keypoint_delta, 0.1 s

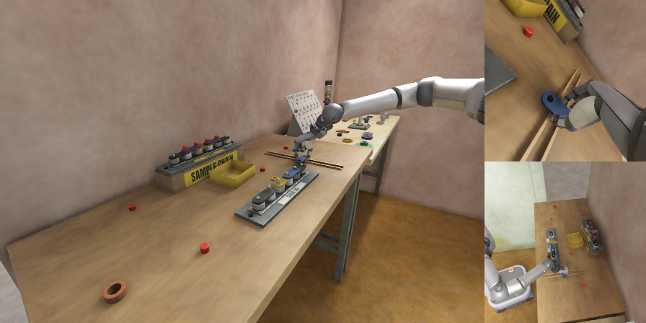R 218 324 808, 0 100 1, -78 0 63, 14, tips 13 20 104, 13 57 105, 6 36 59, -8 34 53. Base. Camera 340, -2 38 93, 100 6 0

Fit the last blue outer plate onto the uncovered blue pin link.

R499490499490501508512501490t502520494i502482494m500500498r500500498
